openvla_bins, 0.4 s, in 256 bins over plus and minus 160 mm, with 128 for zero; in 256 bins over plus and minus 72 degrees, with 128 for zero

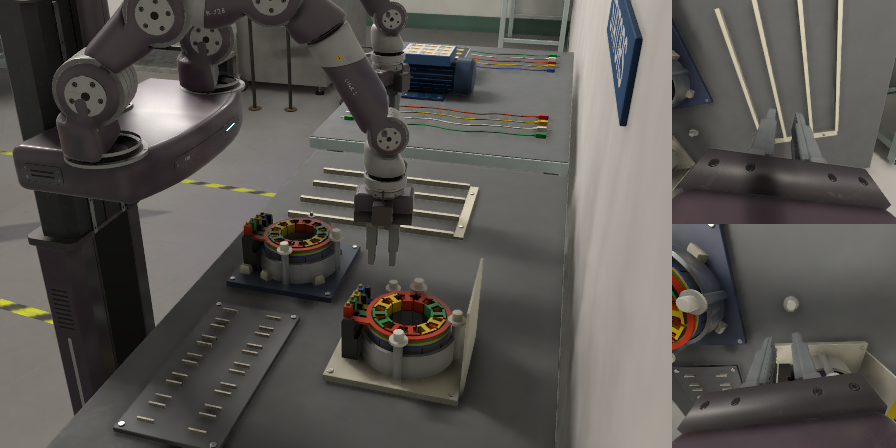R 79 54 1219, 0 89 45, 99 7 -13, 25. L 107 -212 1510, 1 89 45, 62 -36 70, 25. Base. Camera 687, -1 -89 -46

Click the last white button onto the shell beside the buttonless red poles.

143 149 164 128 126 127 66 133 118 140 128 128 128 67 128 128 128
